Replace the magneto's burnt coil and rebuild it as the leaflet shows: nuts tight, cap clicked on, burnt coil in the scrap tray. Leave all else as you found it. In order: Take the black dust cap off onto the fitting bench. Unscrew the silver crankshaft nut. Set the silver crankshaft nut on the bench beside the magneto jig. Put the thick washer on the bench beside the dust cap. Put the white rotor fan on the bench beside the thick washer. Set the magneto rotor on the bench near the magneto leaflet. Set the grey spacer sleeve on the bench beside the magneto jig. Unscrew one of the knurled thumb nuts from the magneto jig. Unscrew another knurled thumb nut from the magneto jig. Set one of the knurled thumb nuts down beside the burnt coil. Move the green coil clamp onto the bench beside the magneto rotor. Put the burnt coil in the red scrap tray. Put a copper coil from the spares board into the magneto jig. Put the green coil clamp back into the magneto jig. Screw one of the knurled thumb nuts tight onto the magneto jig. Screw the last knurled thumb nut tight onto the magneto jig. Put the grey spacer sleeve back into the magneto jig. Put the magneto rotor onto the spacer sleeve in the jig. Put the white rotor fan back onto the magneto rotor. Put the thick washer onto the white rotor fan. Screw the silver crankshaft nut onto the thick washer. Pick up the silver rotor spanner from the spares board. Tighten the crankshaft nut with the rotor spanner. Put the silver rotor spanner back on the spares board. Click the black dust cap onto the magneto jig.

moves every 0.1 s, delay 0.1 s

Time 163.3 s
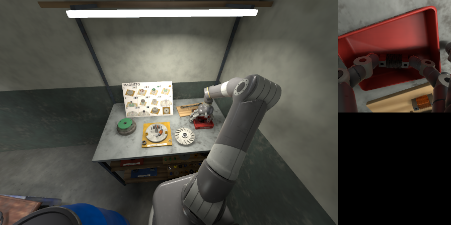C544 R572679410500600500404500527053t500459676i530595676m500536678r470600674e571554329

R500483500t500494500i500514492m500507500r500512493e501494492
R499473502500499500500t500496500i500519489r500514491
R494468514500494501500t500498500i500520488
R490472527500488500500i500518488r500509493
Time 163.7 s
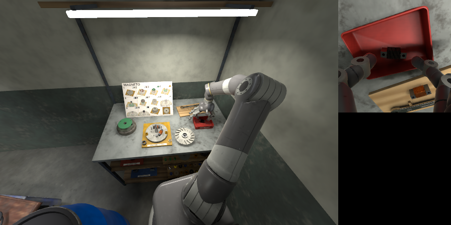C544 R571668413500600501403500523063t500455676i530611667m500542678r470612667e570551326

R487486540499482500500i500512491r500511491
R484499548499478500500i500508493r500510491
R483506548500478500500r500508494
R484506543501481500500i500502498
